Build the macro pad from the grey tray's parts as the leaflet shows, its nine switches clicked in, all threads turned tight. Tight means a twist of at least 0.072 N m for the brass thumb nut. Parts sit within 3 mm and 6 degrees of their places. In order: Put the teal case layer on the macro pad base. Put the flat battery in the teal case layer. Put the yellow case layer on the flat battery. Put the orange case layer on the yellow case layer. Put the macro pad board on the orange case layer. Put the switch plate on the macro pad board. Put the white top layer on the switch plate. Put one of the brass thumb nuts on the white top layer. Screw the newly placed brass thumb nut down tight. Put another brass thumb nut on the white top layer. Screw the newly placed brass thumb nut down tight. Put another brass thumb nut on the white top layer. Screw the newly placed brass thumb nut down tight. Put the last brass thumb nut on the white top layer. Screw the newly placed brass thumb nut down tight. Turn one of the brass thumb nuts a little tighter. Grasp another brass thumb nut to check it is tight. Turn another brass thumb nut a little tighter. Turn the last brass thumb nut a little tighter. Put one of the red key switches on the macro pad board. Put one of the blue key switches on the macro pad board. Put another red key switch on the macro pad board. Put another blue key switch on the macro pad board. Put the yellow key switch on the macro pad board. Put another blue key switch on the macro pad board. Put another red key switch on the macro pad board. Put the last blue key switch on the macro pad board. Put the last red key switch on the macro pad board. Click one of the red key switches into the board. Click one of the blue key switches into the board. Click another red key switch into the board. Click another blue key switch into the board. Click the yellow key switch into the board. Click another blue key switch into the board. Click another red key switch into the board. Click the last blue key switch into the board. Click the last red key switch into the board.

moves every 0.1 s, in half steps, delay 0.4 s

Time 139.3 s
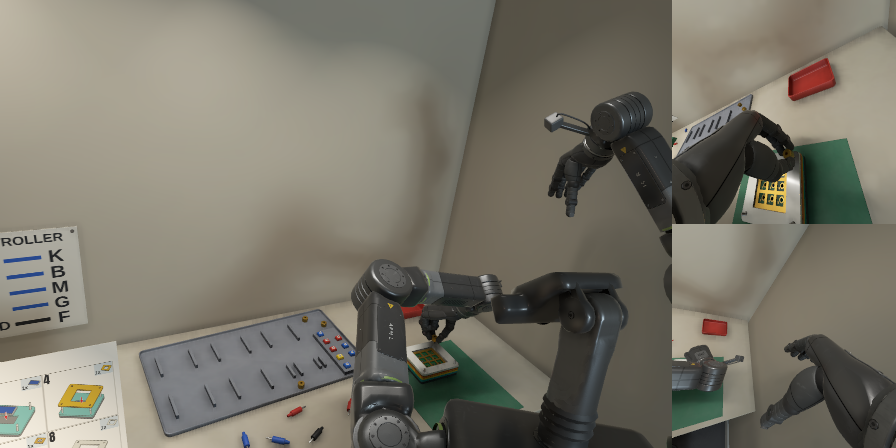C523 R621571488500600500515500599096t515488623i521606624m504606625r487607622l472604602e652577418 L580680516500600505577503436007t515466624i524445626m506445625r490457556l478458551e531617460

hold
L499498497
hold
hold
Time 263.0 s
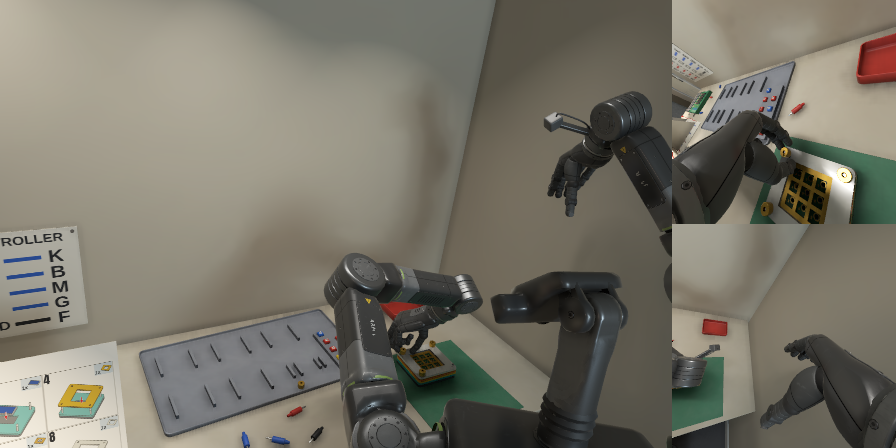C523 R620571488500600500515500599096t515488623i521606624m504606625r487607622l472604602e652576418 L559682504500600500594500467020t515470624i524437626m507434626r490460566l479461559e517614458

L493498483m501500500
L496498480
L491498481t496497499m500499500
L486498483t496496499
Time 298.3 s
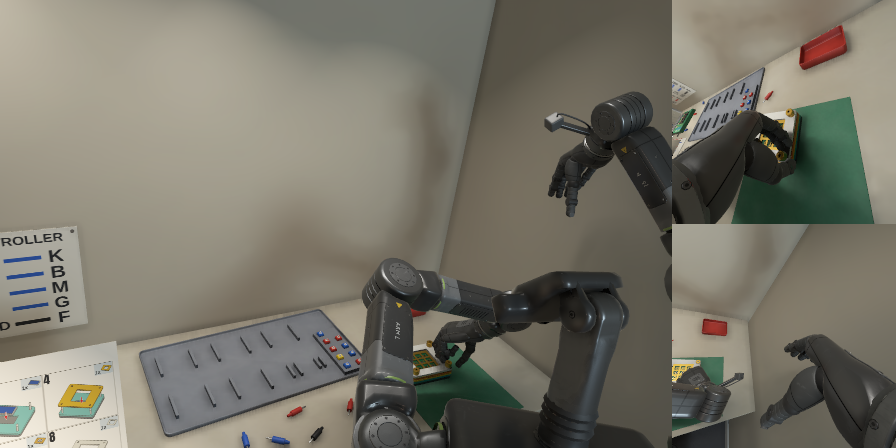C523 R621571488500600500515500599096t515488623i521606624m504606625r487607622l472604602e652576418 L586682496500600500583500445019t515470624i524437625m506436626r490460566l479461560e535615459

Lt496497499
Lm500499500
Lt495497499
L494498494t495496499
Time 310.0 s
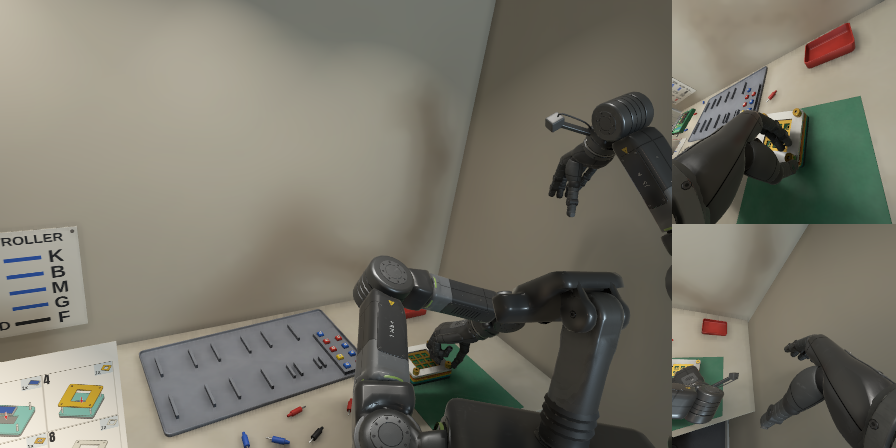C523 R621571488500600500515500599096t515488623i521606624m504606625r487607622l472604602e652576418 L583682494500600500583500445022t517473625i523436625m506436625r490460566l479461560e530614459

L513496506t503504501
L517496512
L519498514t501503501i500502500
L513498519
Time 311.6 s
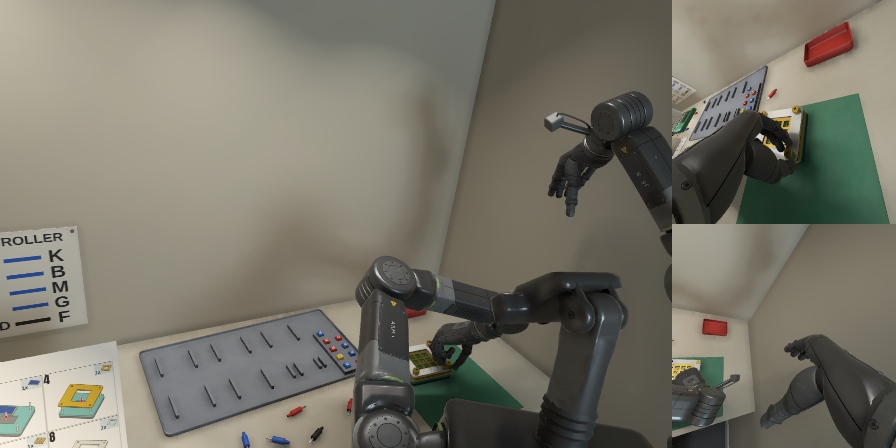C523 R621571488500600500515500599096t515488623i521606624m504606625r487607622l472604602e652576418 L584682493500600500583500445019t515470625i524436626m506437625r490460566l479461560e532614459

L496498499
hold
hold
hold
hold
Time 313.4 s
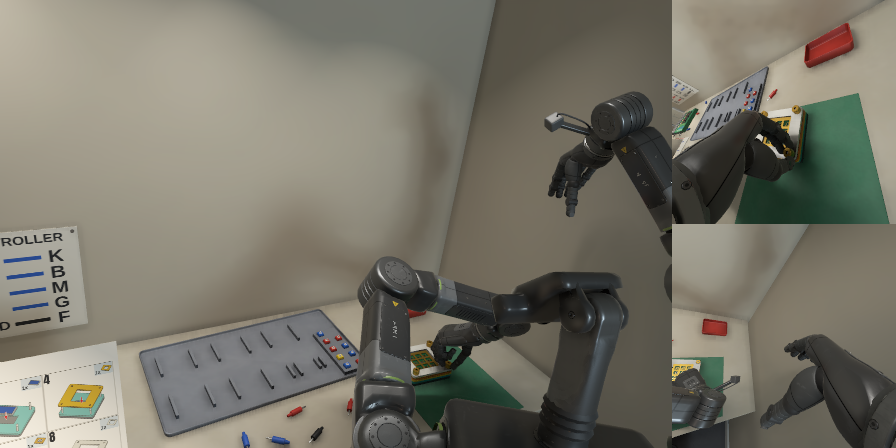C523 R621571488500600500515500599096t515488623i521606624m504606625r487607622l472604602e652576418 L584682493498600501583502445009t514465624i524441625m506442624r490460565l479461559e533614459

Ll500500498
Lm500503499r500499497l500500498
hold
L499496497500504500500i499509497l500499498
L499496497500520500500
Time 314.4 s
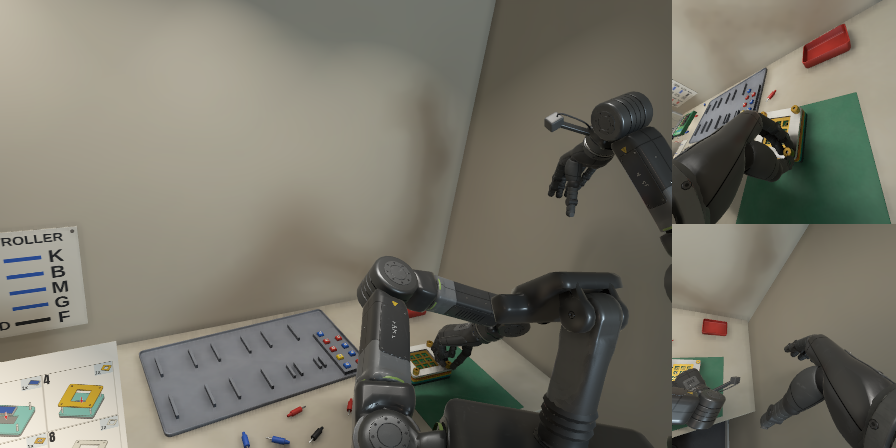C523 R621571488500600500515500599096t515488623i521606624m504606625r487607622l472604602e652576418 L585682493498600501580502441008t514464624i524441625m505443624r490459557l479459552e532614459

L496496499500608500500t499486496i498510497m501503499
L496498499498608499500t498485495i498511496m500504498e401516480
L498498499498606499500t498484494i497512496
L498498499500604500500t497484494e427512478
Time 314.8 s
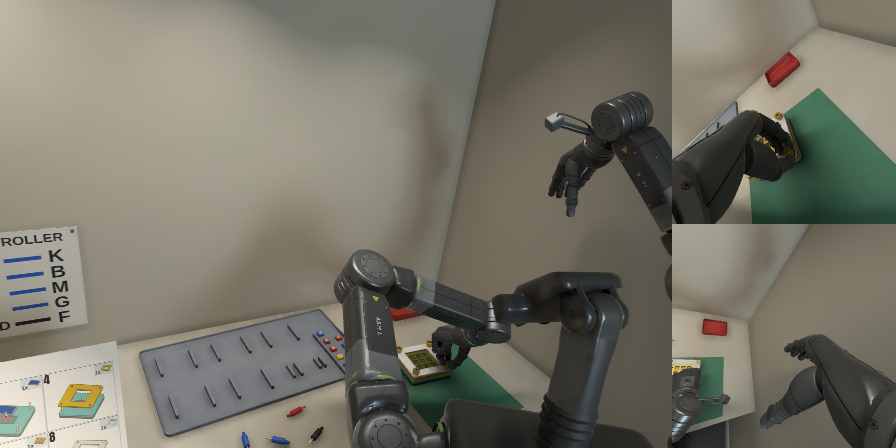C523 R621571488500600500515500599096t515488623i521606624m504606625r487607622l472604602e652576418 L584682493499600502536502407006t517464624i524441625m505444624r490458556l478459551e519611458

L498496499501592498500i497513495e451504481
L498496499501580498500t493486494i498515494
L501496498500574500500
L502498501500572500500e483556507
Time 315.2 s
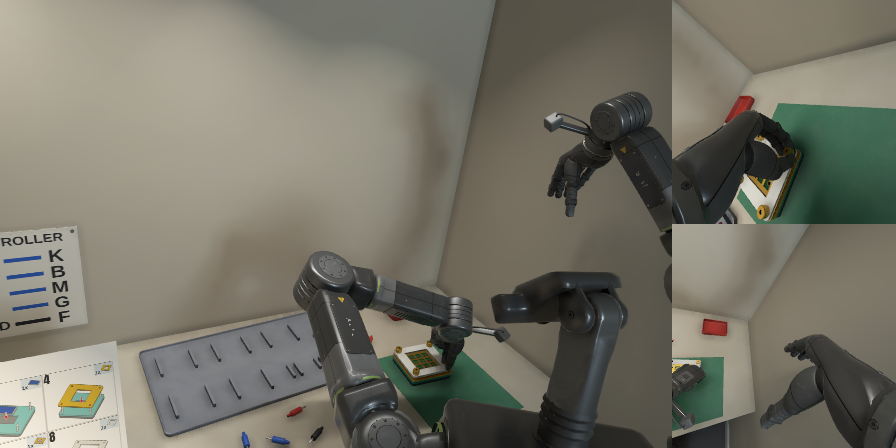C523 R620571488500600500515500599096t515488623i521606624m504606625r487607622l472604602e652577418 L584682493500600501463501407005t519463624i524440626m505445624r490457556l478458551e500613454

L503496499498574499500t493487495m501500500e488582513
L503496499498574499500e499598516
L503496499500586500500e525602522
L503498499502600501500
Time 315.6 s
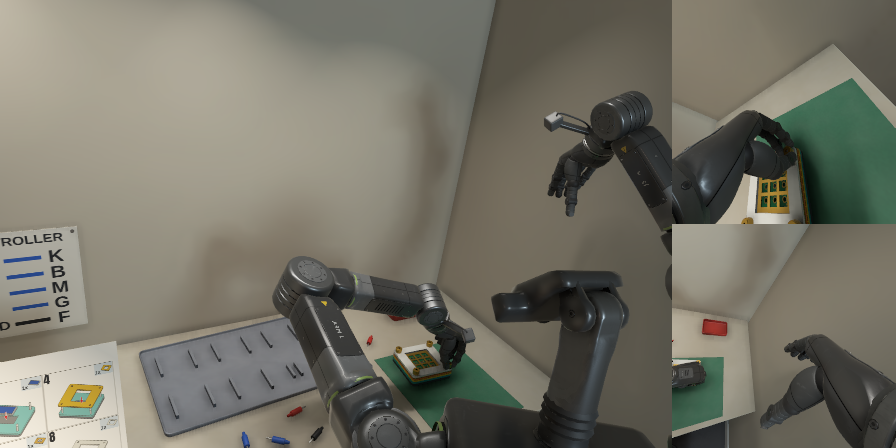C523 R620571488500600500515500599096t515488623i521606624m504606625r487607622l472604602e652576418 L583682493501600501419501442003t519461623i525440626m505447622r490457556l478458551e492615451

L501498496500608500500
L503498497500608500500t497487495i496513496m501498501
L501498496500590500500t502489496i496516494
L501496498502570501500i496518493
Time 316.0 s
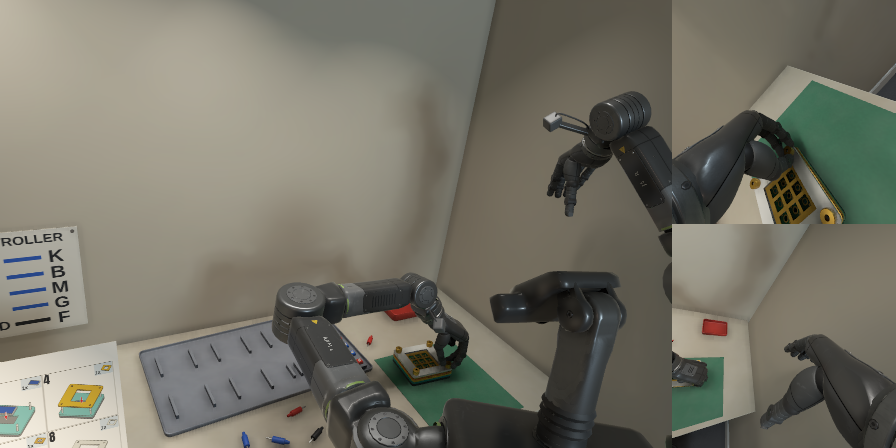C523 R620571488500600500515500599096t515488623i521606624m504606625r487607622l472604602e652576418 L583682494501600500401501490003t515462623i525440626m505447623r490457556l478458551e492632454

L499498497502540501500t504487496i496519493m500501500
Lt505489497i497517494m499504498
hold
hold
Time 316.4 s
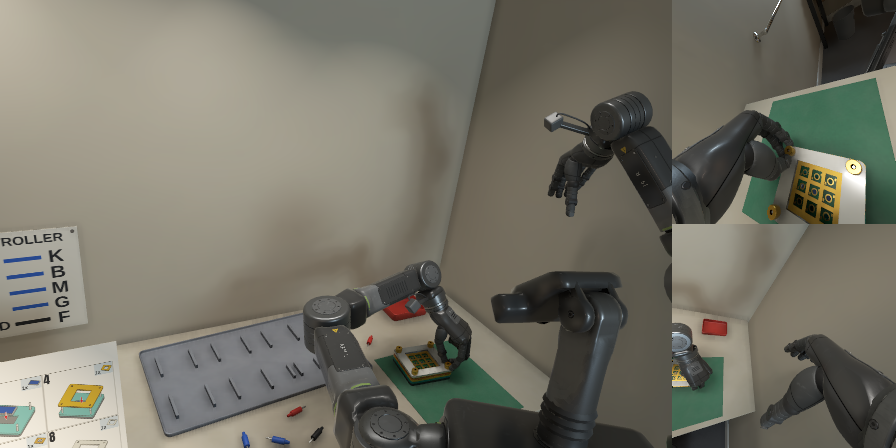C523 R621571488500600500515500599096t515488623i521606624m504606625r487607622l472604602e652576418 L584682494502600499417502555003t511460623i524439626m506447623r490457556l478458551e508640460

L496498501t505490497i496514495
Lm500501500
Lt504492498i497512496
Lt502496499i500506498m500501500
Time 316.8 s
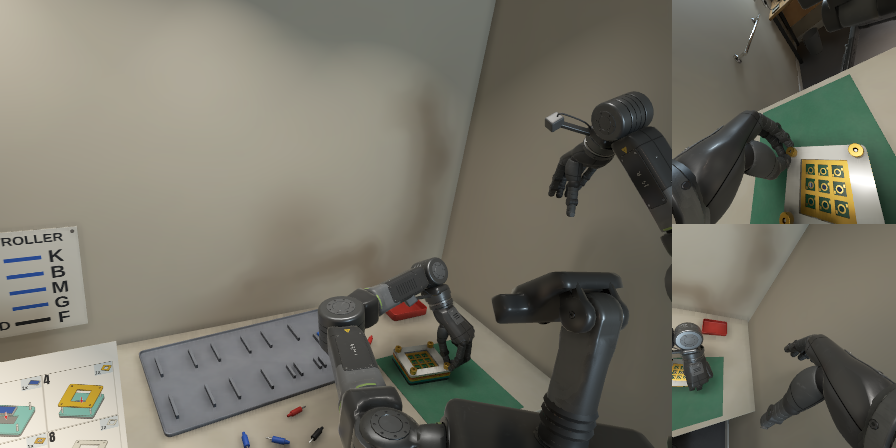C523 R621571488500600500515500599096t515488623i521606624m504606625r487607622l472604602e652576418 L584682493502600499428502569001t511460623i525441626m506448622r490457556l478458551e513640461

Lt500500499i501500500m500500499
Lt500501500i501499500m500499500
Lt500502500i500499500m500498500
Lt500502500i500499499m500497500
Lt500504500i500497499m500495500
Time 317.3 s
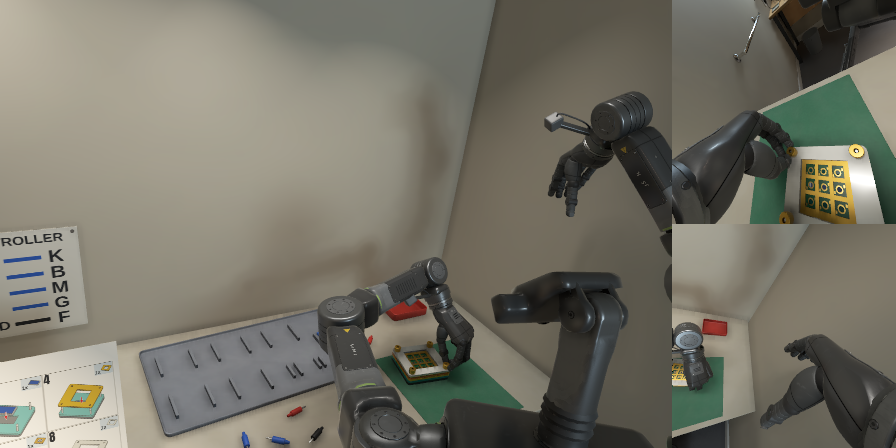C523 R621571488500600500515500599096t515488623i521606624m504606625r487607622l472604602e652576418 L584682493502600499428502569001t511460623i524440626m506448623r490457556l478458551e513640461

Lt502508501i499495499m500492502r500502503l501502502
Lt503508501m500492502r500501503l500501503
Li499499500m501493502r500502506l501502506
Lt502503500r500501503
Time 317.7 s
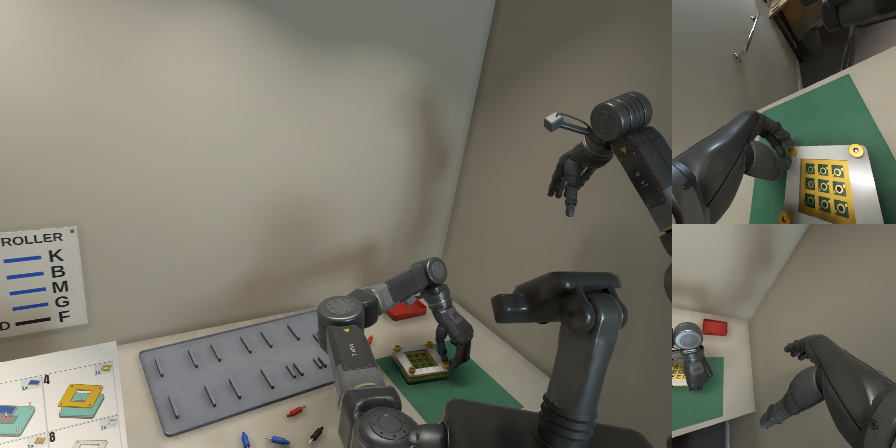C523 R620571488500600500515500599096t515488623i521606624m504606625r487607622l472604602e652576418 L584682494501600499428502569005t511462623i525438626m506446623r490457556l478458551e513640461

Lt501501500l500500503
Lr500500502l500500502
L501496498l500500502
L501494498r500500502
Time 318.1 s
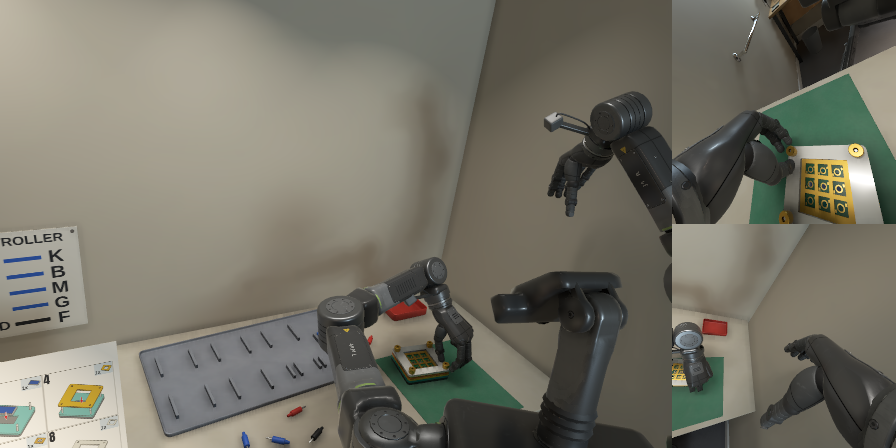C523 R620571488500600500515500599096t515488623i521606624m504606625r487607622l472604602e652576418 L584682494501600499428502569020t514470624i524433625m506437624r490458560l478460554e513640461

L501488498r500500502
L501482498r500500502e504486501
L498478499500490500500
L497478501500476500500r500501501
L496484507500450500500
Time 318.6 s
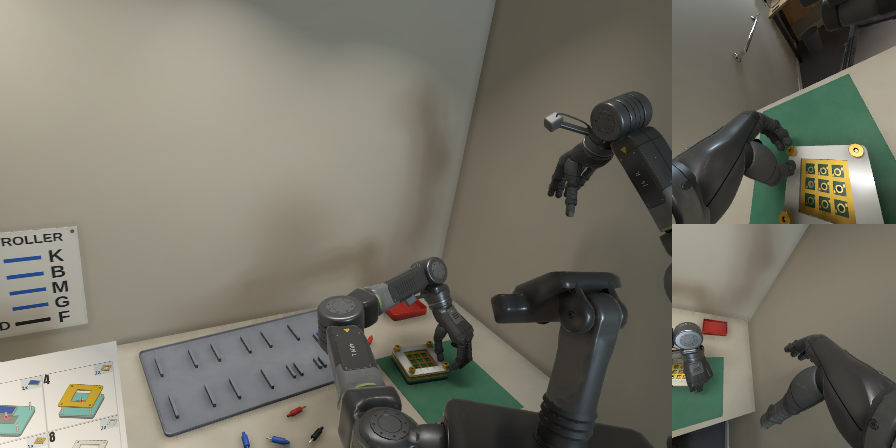C523 R620571488500600500515500599096t515488623i521606624m504606625r487607622l472604602e652576418 L584682494501600499428502569022t514471624i524435625m506435625r490459563l478461559e513640461

L493488515500422500500e432490483
L490492518500402500500e421482478
L490494518502394501500
L493496517500396500500
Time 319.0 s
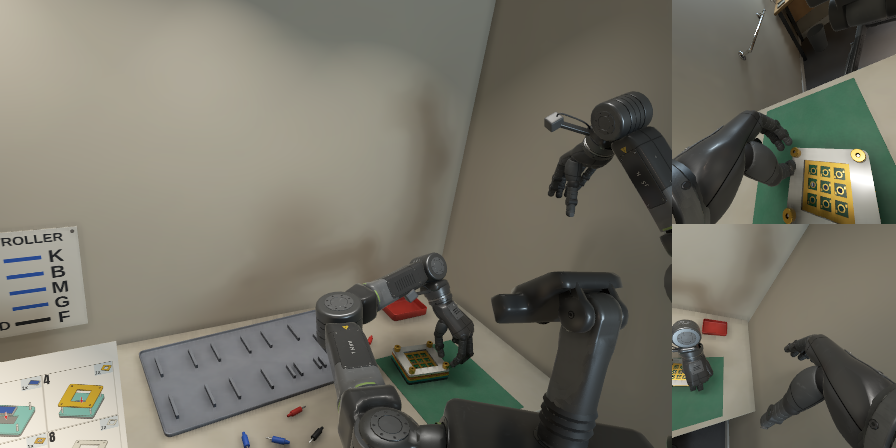C523 R621571488500600500515500599096t515488623i521606624m504606625r487607622l472604602e652576418 L584679494501600499423502564022t514471624i524435625m506435625r490459565l478461559e511637461

L495496515500400500500
L495496515500402500500e476452484
L495498515501404498500e491448489
L495498515501406498500e505466497
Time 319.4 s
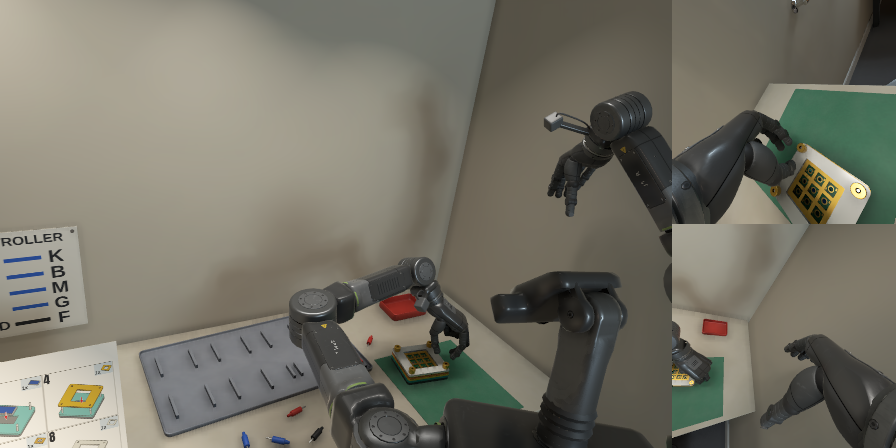C523 R620571488500600500515500599096t515488623i521606624m504606625r487607622l472604602e652576418 L582677498500600500400500508022t514471624i524435625m506435625r490460566l478461559e497634456

L493498515500402500500e520490508
L495498517500396500500e537490516
L494496521500392500500
L494496521500390500500
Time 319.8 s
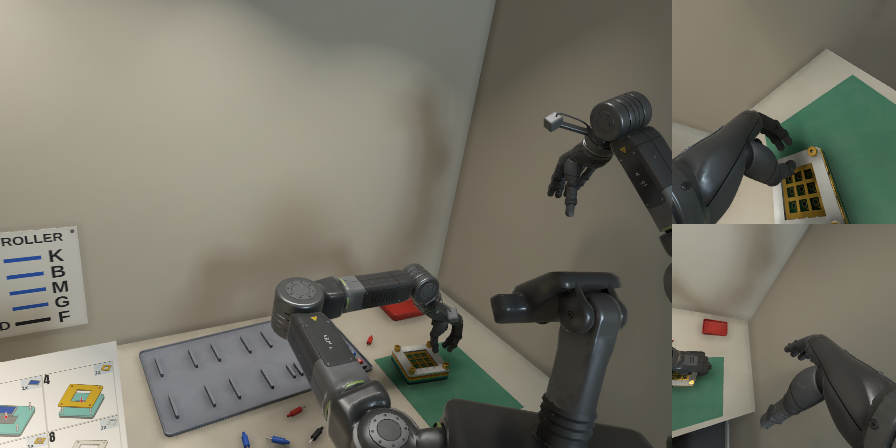C523 R620571488500600500515500599096t515488623i521606624m504606625r487607622l472604602e652576418 L580677501500600500417500445022t514471624i524435625m506435625r490460566l478461559e490625453

L494496521499388502500e590484526
L492496519499388502500e597488524
L492498519499392502500e601488519
L493502517499398502500e598496514
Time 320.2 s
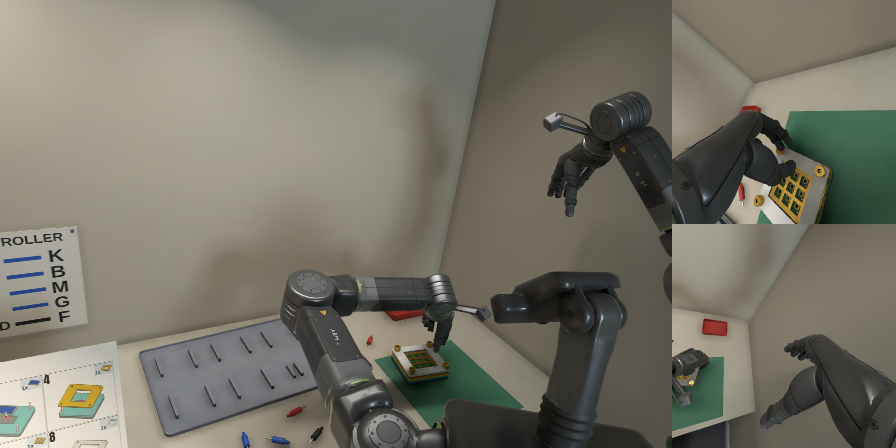C523 R620571488500600500515500599096t515488623i521606624m504606625r487607622l472604602e652576418 L579677505501600500470500405022t514471624i524435625m506435625r490460566l478461559e496622455

L494502513499418502500
L496502505499444502500
L497502501500470500500
hold
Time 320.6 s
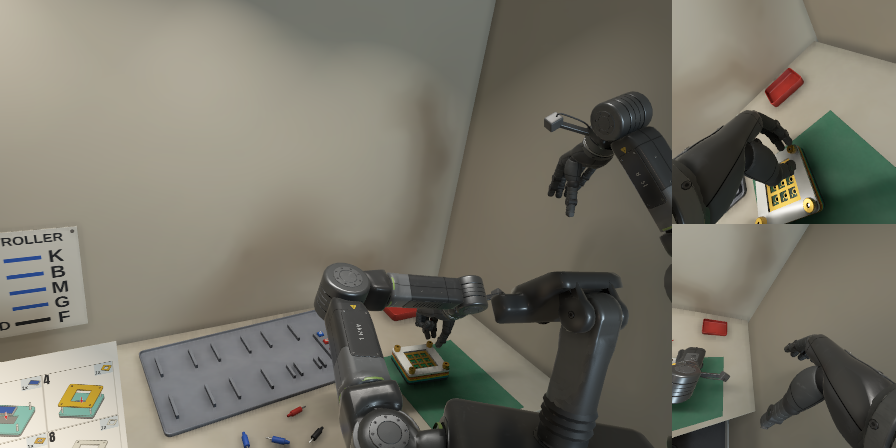C523 R621571488500600500515500599096t515488623i521606624m504606625r487607622l472604602e652576418 L577677509501600500543500410022t514471624i524435625m506435625r490460566l478461559e514620459

hold
hold
hold
hold
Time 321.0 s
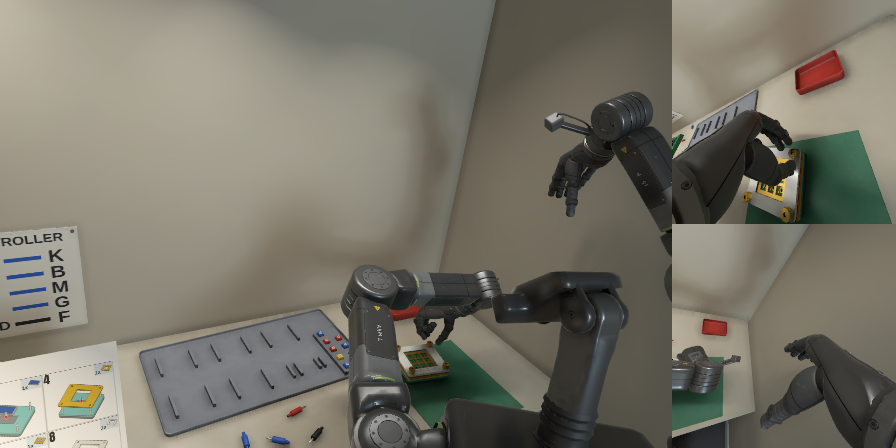C523 R621571488500600500515500599096t515488623i521606624m504606625r487607622l472604602e652576418 L577678511500600500576500436022t514471624i524435625m506435625r490460566l478461559e525621461

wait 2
L499502497
L498508499501500503500
L498514499
L500516500
L501514498502500501500
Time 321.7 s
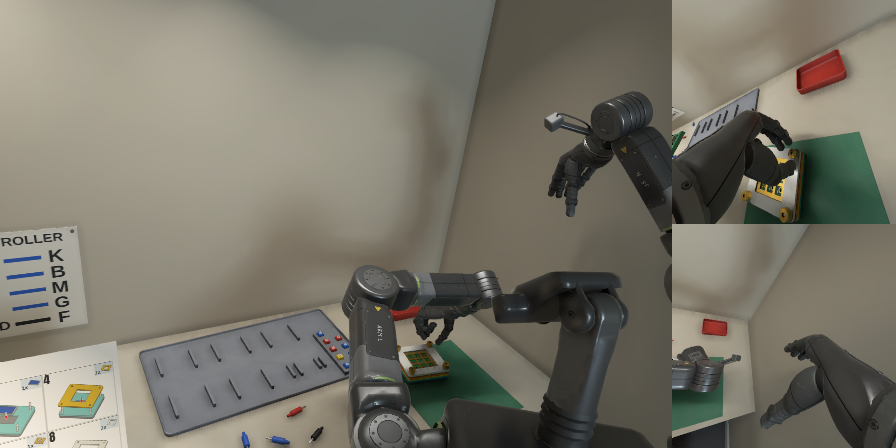C523 R621571488500600500515500599096t515488623i521606624m504606625r487607622l472604602e652576418 L577678512500600500577500436022t514471624i524435625m506435625r490460566l478461559e525621461

L499510497
hold
hold
hold
